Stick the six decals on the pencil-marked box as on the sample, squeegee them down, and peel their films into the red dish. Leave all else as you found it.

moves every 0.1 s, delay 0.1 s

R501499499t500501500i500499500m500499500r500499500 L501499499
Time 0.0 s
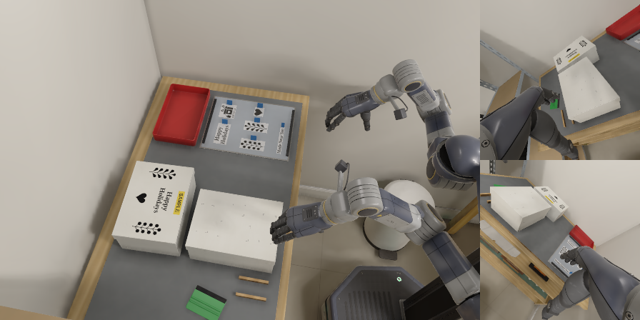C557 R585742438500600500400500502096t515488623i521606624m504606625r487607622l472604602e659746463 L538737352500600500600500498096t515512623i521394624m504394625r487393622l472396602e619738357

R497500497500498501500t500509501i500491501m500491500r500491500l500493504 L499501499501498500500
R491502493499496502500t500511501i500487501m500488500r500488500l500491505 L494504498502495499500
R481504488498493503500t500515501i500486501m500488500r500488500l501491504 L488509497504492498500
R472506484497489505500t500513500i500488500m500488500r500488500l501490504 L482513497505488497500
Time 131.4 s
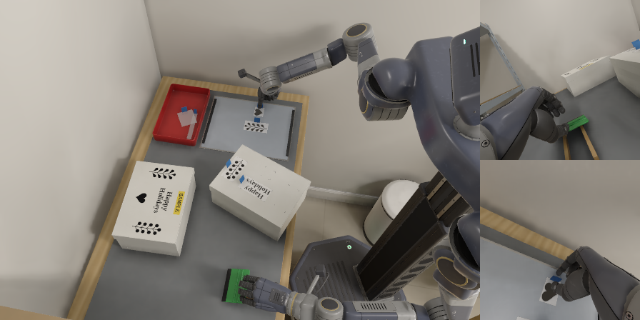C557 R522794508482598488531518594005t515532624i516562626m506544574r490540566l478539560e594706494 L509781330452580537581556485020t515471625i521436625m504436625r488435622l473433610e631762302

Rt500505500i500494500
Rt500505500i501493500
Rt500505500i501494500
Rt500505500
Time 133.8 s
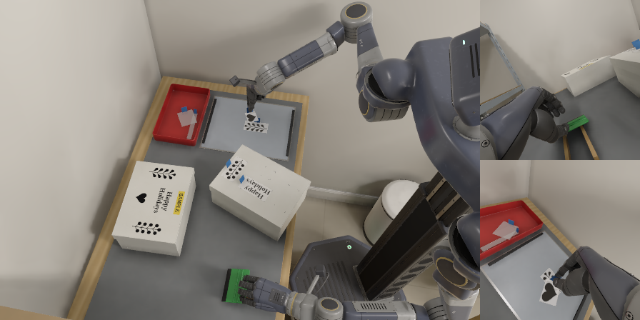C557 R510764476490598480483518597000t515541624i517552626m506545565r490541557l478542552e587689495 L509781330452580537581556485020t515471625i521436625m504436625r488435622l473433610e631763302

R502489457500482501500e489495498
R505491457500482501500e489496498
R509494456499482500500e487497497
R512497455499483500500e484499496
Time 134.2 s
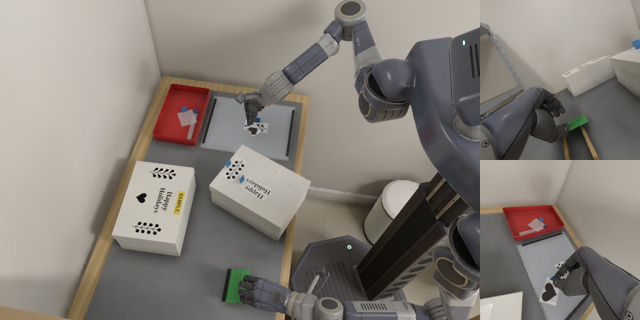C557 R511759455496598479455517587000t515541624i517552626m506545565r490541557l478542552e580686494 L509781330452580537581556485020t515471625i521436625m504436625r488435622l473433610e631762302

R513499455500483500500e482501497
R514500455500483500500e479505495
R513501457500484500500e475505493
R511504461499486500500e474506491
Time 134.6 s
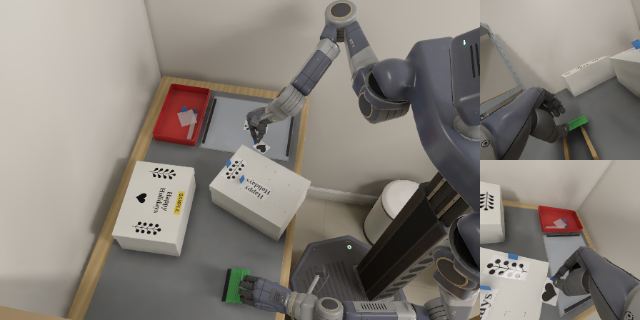C557 R516759435501598478433517573000t515541624i517552626m506545565r490541557l478542552e571688492 L509781330452580537581556485020t515471625i521436625m504436625r488435622l473433610e631762302

R505507471499491500500
R501509482500496500500
R500506492
hold
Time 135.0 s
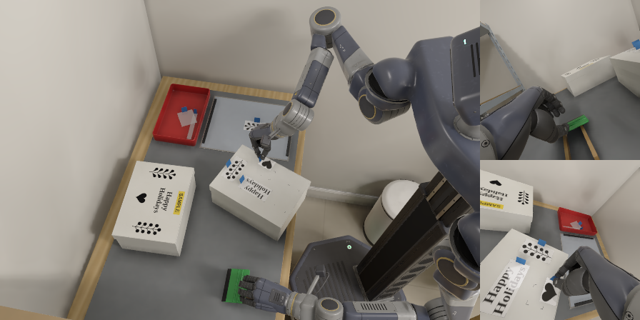C557 R518762424504598478425517564000t515541624i517552626m506545565r490541557l478542552e563691489 L509781330452580537581556485020t515471625i521436625m504436625r488435622l473433610e631762302

hold
hold
R502501495501501501500
R501502490503502502500
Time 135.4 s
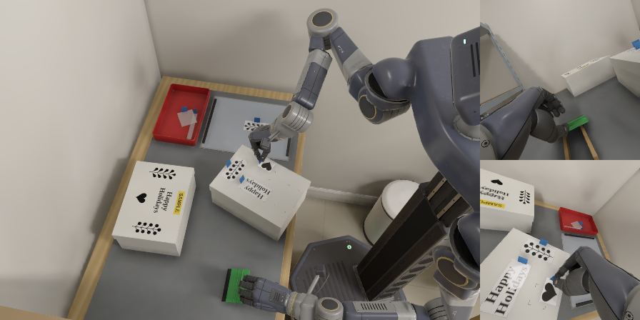C557 R518762424504598479426517565000t515541624i517552626m506545565r490541557l478542552e562692488 L509781330452580537581556485020t515471625i521436625m504436625r488435622l473433610e631762302

R501503488
R502504490
R502505494500500501500
R502506497
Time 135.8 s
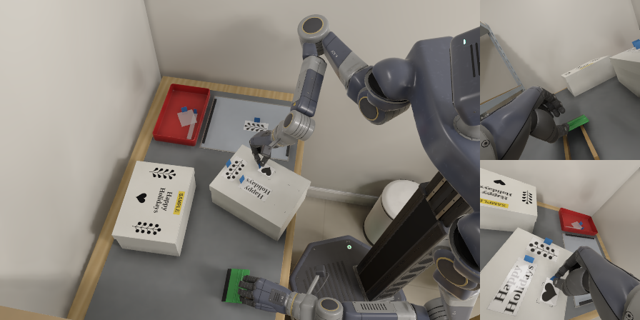C557 R518764419502598481426514566000t515541624i517552626m506545565r490541557l478542552e556695485 L508781330452580537581556485020t515471625i521436625m504436625r488435622l473433610e631762302

R502507499e497503498
R502506499e497501498
R502503499
hold
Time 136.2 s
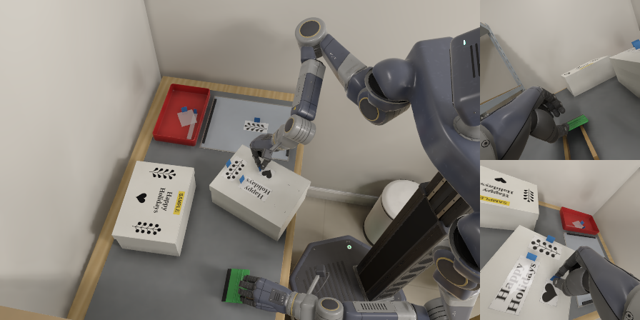C557 R518766419501598481426514566000t515541624i517552626m506545565r490541557l478542552e555695485 L509781330452580537581556485020t515471625i521436625m504436625r488435622l473433610e631763302

hold
Rt501506498i501494498r500501500
Rt500502499i500498499
Rt500499500i500501500r500499500
Rt500498500i500502500r500499500
Rt500497500i500503500
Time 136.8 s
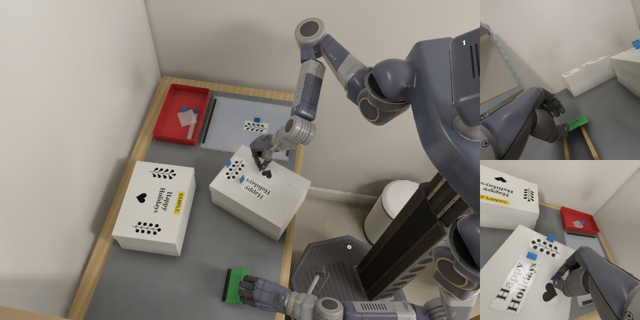C557 R518767419501598481426514566000t515539625i516553626m506545565r490541558l478542552e555696485 L509781330452580537581556485020t515471625i521436625m504436625r488435622l473433610e631763302

Rt500496500i499504500
Rt500493500i499508500m500500502r500500502l500499501
Rt500495500m500499507r500501504l501497503
Rr500499506l500499503
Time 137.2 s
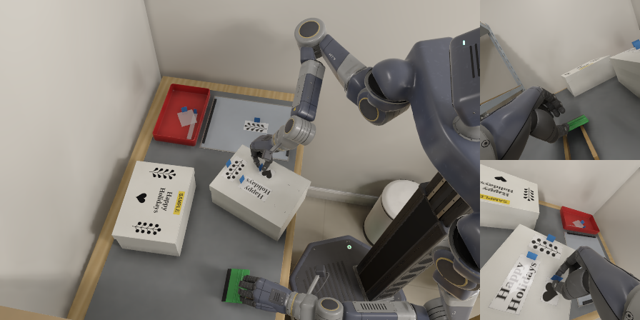C557 R518767419501598481426514566004t515533624i516559625m506544567r490541559l478540553e555696485 L509781330452580537581556485020t515471625i521436625m504436625r488435622l473433610e631763302

Rm500500504l500499502
Rm500500502r500500502l500500502
Rm500500502r500500502
Rr500500502
Rm500500502l500500502
Rr500500502
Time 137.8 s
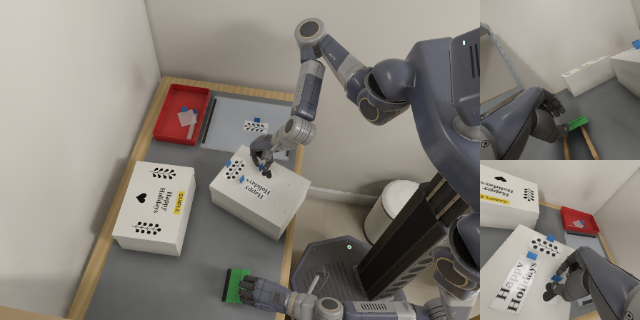C557 R518767419501598481426514566005t515532624i516562626m506544573r490540565l478539557e555696485 L509781330452580537581556485020t515471625i521436625m504436625r488435622l473433610e631763302

R501499500
R501497500l501500502
R501490502
R501485505500501500500t500498500i499502500
R502487513500506500500
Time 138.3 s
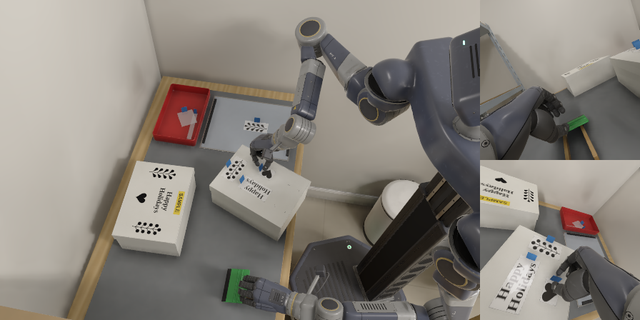C557 R518764420501598481427514566005t515532624i516562626m506544574r490540567l479539559e556694486 L509781330452580537581556485020t515471625i521436625m504436625r488435622l473433610e631763302

R504491521500510500500
R504495529500514499500e522494511
R504499534500517499500e524493511
R505501536499519499500
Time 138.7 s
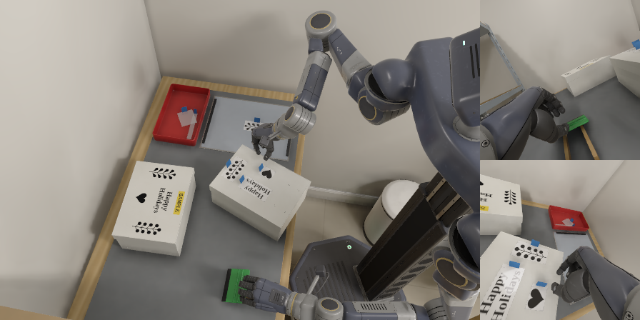C557 R519761430499598481439515578008t515530624i515563626m506544574r490540567l479539560e566691490 L509781330452580537581556485020t515471625i521436625m504436625r488435622l473433610e631762302

R504502537500519499500
R503506538500519500500
R503510539500519500500e524501506
R502513540500519499500
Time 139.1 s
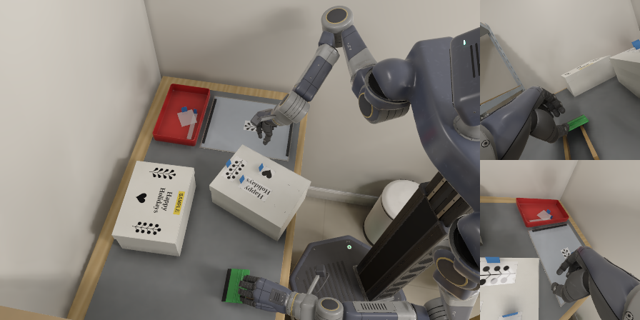C557 R520763447494598481464516592008t515530624i515563626m506544574r490540567l479539560e578692494 L509781330452580537581556485020t515471625i521436625m504436625r488435622l473433610e631762302

R501516541500519499500
R500521541499519500500e517509502
R500525542500518500500
R499526543500518499500
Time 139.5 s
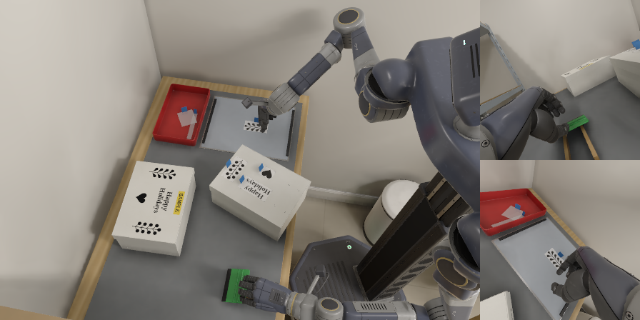C557 R520770463490598482489517598008t515530624i515563626m506544574r490540567l479539560e585694495 L509781330452580537581556485020t515471625i521436625m504436625r488435622l473433610e631762302

R499526543500519499500
R498526541500518500500e503514499
R499524537500516500500e499513498
R500517528500513500500e498511498
